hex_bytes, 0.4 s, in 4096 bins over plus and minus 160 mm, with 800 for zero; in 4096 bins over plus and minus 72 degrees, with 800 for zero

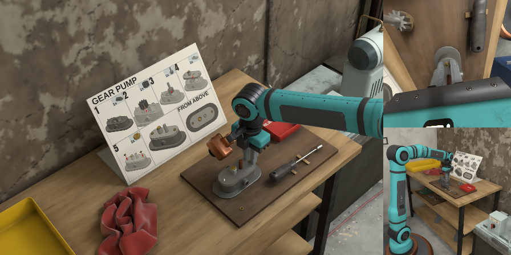R 103 1111 1028, 0 100 0, 71 -1 -70, 16. Camera 1190, -5 69 73, 100 7 0

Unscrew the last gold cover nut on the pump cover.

8037FE8067F8803D3FDA1
